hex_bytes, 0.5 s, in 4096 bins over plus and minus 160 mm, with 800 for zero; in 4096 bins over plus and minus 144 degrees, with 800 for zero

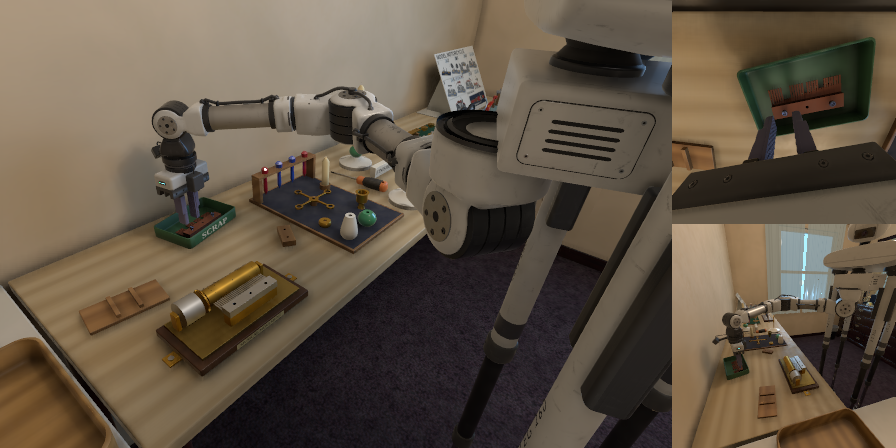R -316 490 786, -1 100 0, 43 1 90, 24. Base. Camera 1348, 2 54 84, 100 -5 0

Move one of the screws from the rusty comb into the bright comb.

7EF7FE8F27F9800800C86800800800
